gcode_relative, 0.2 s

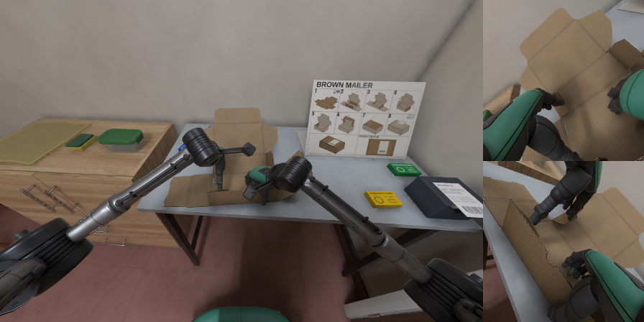R 475 -53 15, 2 0 -100, 88 47 2, 70, tips 15 6 124, 22 96 125, 3 86 124, -13 86 121, -27 85 110. L 520 70 67, 1 -1 -100, -100 -4 -1, 96, tips 16 12 123, 20 -100 126, 4 -108 124, -12 -107 121, -28 -104 102. Base. Head 0 34. Camera 153 0 468, 73 0 -69, 0 -100 0

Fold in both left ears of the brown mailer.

T1 G91 G1 X0.0 Y0.0 Z0.0 A0.0 B0.0 C0.0 S54.9
T2 G91 G1 X-6.9 Y17.6 Z29.5 A0.0 B0.0 C0.0 S95.8
T2 M100 (thumb) -1.4 6.9 -3.7
T2 M100 (index) 0.8 -7.5 -4.2
T2 M100 (middle) 0.2 -4.6 -2.0
T2 M100 (ring) 0.1 -6.5 -3.1
T2 M100 (little) 0.0 -5.2 -3.1
